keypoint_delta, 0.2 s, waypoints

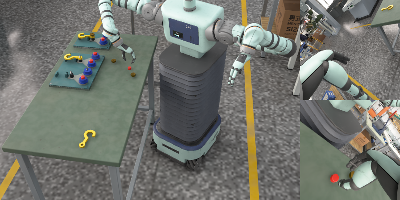R -152 1157 1667, 0 100 0, 92 0 -40, 34, tips 13 16 105, 18 62 105, 3 63 105. L 356 934 1196, 0 100 0, 58 0 82, 81, tips 13 10 103, 18 -89 104, 3 -89 105. Base. Camera 2022, -1 66 75, 100 2 0

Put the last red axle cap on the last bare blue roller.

R499500500497501501506500498t500500500i500500500m500500500 L500500500501500500501500500 B500500500
